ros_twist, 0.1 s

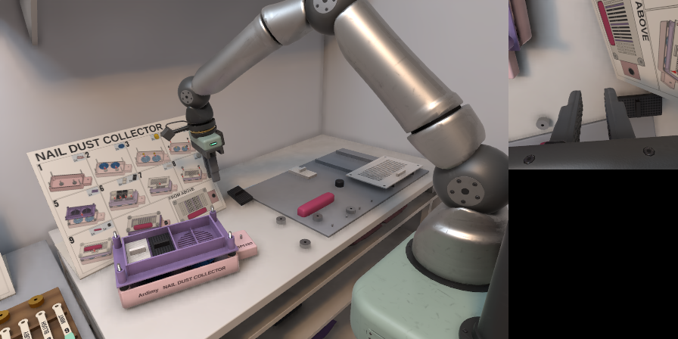R 592 148 137, -2 -12 -99, 98 -21 1, 22. Base. Camera -107 587 492, 71 -59 -39, -66 -75 -5

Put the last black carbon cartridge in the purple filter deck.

twist: {linear: {x: 0.120, y: -0.245, z: -0.014}, angular: {x: -0.15, y: 0.03, z: 0.08}}
gripper: {position: 0.022}
cmd_vel: {linear: {x: 0.000, y: 0.000}, angular: {z: 0.00}}
